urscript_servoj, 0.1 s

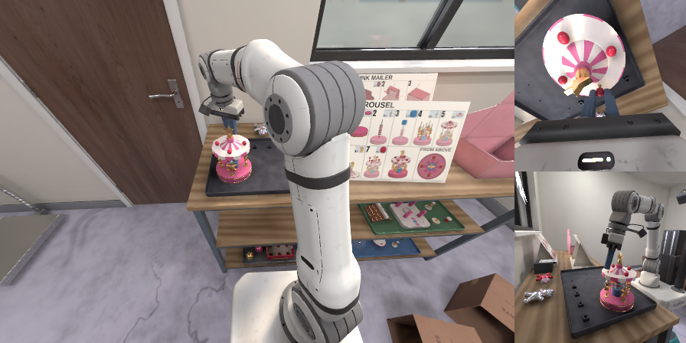R joints -27 19 82 -9 73 56, 578 223 171, 17 -9 -98, 45 89 0, 15. Torso joints 334. Base. Camera 5 147 518, 71 -3 -71, -4 -100 0
servoj([-0.4681, 0.3319, 1.4226, -0.1645, 1.2743, 0.9744])
rq_move(221)
set_torso([0.334])
set_base([0.000, 0.000, 0.0000])

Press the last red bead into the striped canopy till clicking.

servoj([-0.4681, 0.3335, 1.4342, -0.1652, 1.2616, 0.9766])
rq_move(255)
set_base([0.000, 0.000, -0.0001])
